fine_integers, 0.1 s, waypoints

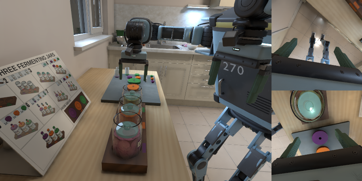R 476 -265 161, 1 1 -100, 92 -40 1, 103. L 336 107 244, 0 0 -100, 0 -100 0, 110. Base. Camera 725 355 396, -36 -84 -41, -93 37 5
47629,-26536,16096,26245,17216,215,10262,33605,10652,24423,31380,-48,55,11000,0,0,0

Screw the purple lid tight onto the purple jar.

45598,-31424,11882,26233,17200,111,10262,33643,10727,24504,31414,15,-4,11000,-67,6,-3
